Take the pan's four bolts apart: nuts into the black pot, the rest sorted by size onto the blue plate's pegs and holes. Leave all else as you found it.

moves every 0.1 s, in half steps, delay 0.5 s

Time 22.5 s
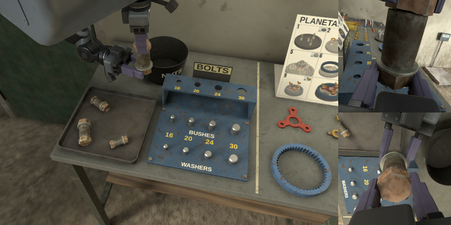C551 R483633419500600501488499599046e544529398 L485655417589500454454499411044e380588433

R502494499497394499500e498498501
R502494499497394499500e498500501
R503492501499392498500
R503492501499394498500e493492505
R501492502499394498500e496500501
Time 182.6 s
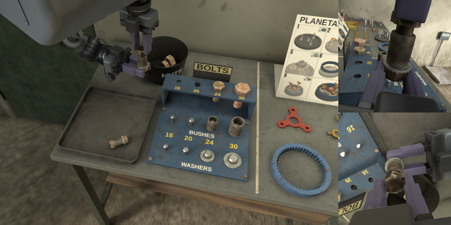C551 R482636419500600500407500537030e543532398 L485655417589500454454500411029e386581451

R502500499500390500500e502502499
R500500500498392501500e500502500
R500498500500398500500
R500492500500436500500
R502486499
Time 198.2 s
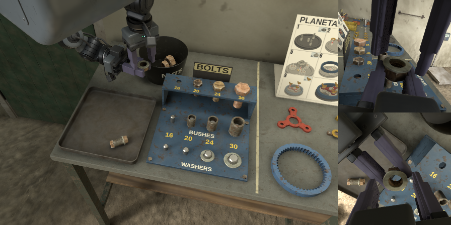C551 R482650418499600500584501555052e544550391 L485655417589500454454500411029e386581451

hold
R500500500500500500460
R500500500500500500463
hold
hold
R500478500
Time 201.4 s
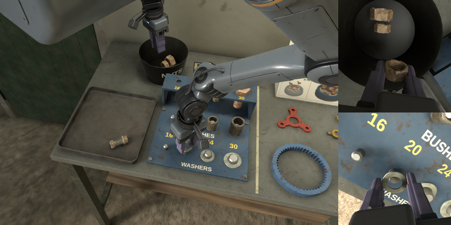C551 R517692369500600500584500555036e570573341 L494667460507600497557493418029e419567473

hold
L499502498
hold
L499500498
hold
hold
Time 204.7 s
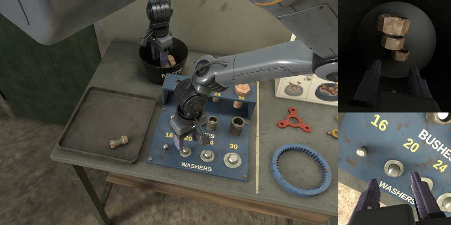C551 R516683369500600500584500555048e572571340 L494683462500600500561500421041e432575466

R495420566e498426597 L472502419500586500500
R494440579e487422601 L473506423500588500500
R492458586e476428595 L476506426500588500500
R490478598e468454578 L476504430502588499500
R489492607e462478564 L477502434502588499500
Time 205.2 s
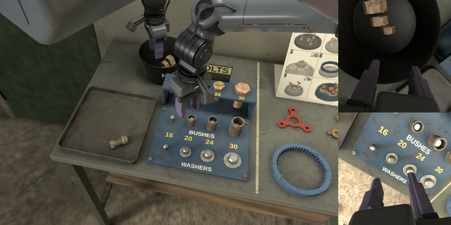C551 R515651376500600500584500555038e579559345 L491667452501600501529500404045e426568472

R488500594 L476504436500588500500
R492502569 L478504436500590500500
R497500537 L478504436502590499500e534500494
R500500511 L480504435502588499500e541498491
L478504436503588501500e544502486
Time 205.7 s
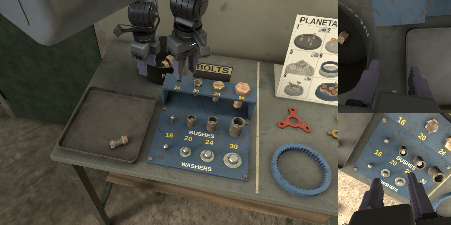C551 R513639400500600500584500555038e575541370 L483669431502600501448502415045e427568472

L478504436503588501500e549504482
L476506432502588499500e554506478
L476508430502588499500e557508470
L474510426504588500500e562512460
L475514422504588500500e560518450
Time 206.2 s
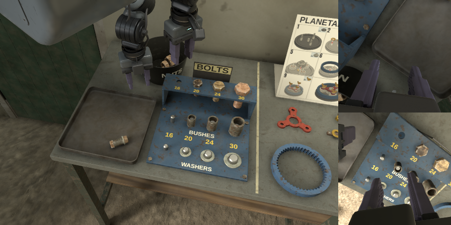C551 R512639413500600499584500555038e568540378 L477670413502600501402502483045e435568470

L471524417503586501500e538536441
L472532419503578501500e509550439
L477542440503554501500e492546450
L490546467502528499500e480534469
L496530489e482518487
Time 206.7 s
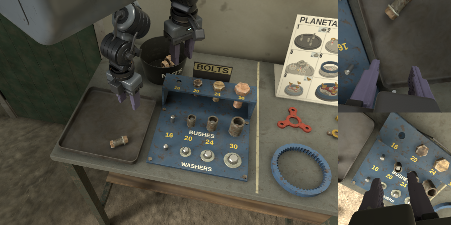C551 R512639413500600500584500555038e569541377 L471672394503600502422502563045e450570463

L497510497e493506498
L502502499498500501500e499500503
L501500502
hold
hold
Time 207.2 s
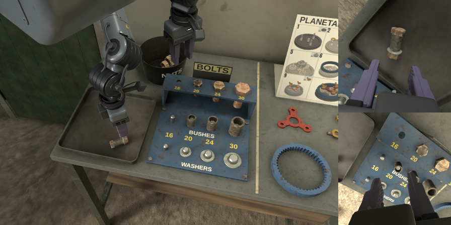C551 R512639412500600500584500555038e569541377 L465682379504600502463499593045e453581449

hold
L489520493e485512493
L479542489501498497500e468524489
L475556490e459530483
L483562494500498500500e461528481
L492558497e468524478
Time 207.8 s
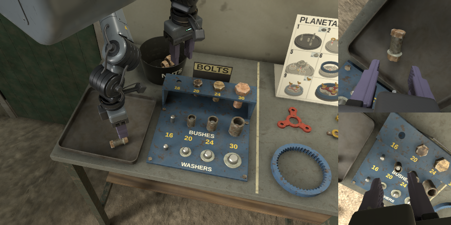C551 R512639412500600500584500555038e569541377 L465683379504600501463500593045e452582449

L499548498e476518481
L501528502e486510490
hold
hold
L502498499500500500460
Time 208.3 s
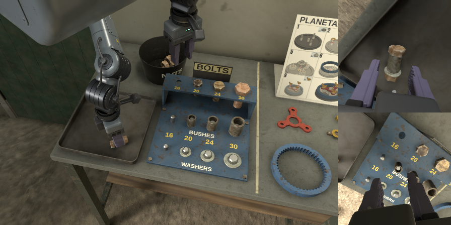C551 R512639413500600500584500555038e569541377 L461694377504600502462500592045e445587445

L500500500500500500460
L500500500500500500460
hold
hold
L500500500500500500470
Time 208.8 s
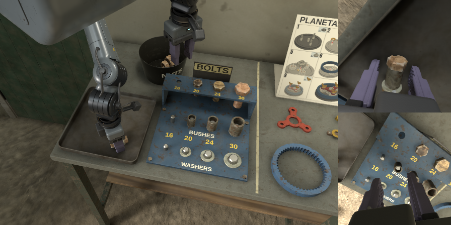C551 R512639412500600500584500555038e569541377 L461701377504600502462500592045e441590442

hold
hold
hold
hold
hold
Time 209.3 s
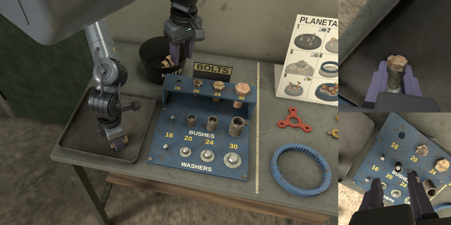C551 R512639412500600500584500555038e569541377 L461701377504600502462500592022e441590442

hold
L500474500
L500446500
L500420500
L501404502499496496500
L509406507490476485500
L516422515479454474500
L516442520474446471500e506432579
L517454522470448473500e511436564
L519464523467450474500e456460549
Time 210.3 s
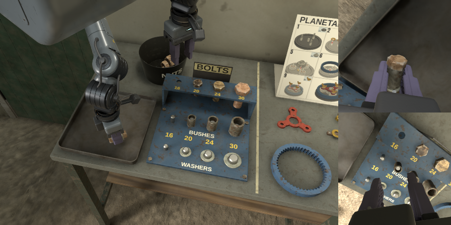C551 R512639413500600500584500555038e569541377 L461690376504600502462500592022e439588447

L521468528462446474500e381486530
R498500501 L523472532456444474500e342494511
L524476536453448473500e340492494
L523480538450450474500e356488482
L521482539445452478500e397484483
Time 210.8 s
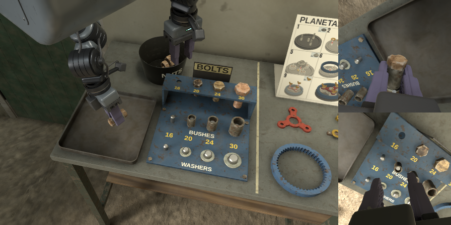C551 R512639412500600500584500555038e569541377 L465670380527596489433526570022e435575464

L521486539442456481500e439482491
L523488538438460483500e466488494
L520488537437464485500e478496493
L519488538435468486500
L519488540431474487500
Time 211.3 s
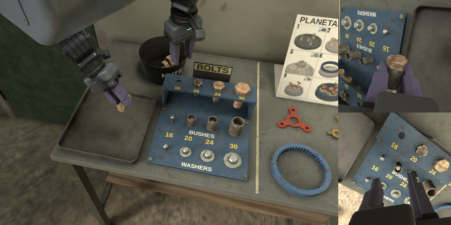C551 R512639413500600500584500555038e569541377 L471663389557578473422561513022e398572466

R500500500 L521488539429478488500
R479502506 L523486543428482491500
R444506510 L522486547426486491500
R411510519 L520486554431490492500
R393510523e412502567 L522486552440496493500
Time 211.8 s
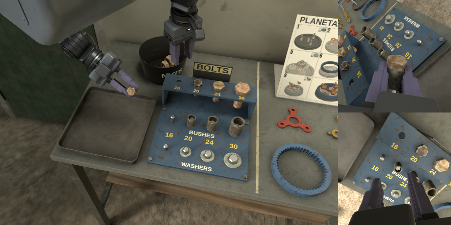C551 R512639413500600500584500555038e569541377 L477659399579547461439560448022e388570464

R397510522e411494564 L517490539458498497500
R419508518e426504543 L507496519482500498500
R448506509e455508521
hold
R499500503 L502498499
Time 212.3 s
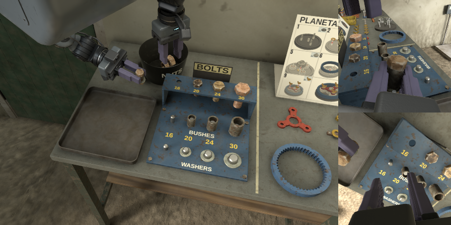C551 R501641415500600500584500555038e561544384 L483656412589510455453516413022e389577457

hold
hold
hold
hold
L503498501
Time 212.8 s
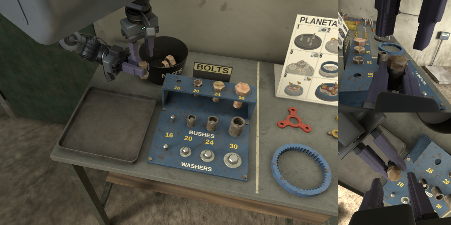C551 R482643419500600500584500555038e544544394 L484655417589500454454500411022e390580454

hold
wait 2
R501518497501508497500
R503534497500516494500
R501536497
R500528500
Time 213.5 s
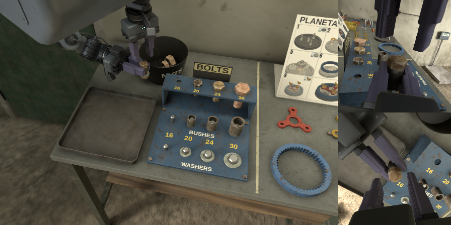C551 R482643419500600500584500555038e544544394 L485655418589500454454500411022e390580454

R502516499
hold
hold
R501500502500500500473
hold
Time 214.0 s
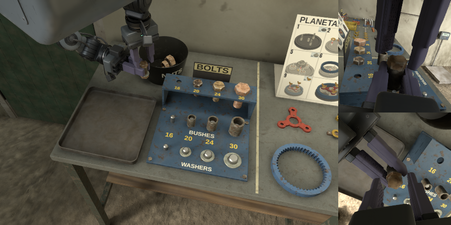C551 R483649418503600499587498549038e542547393 L485655418589500454454500411022e390580454

hold
hold
hold
hold
hold
hold
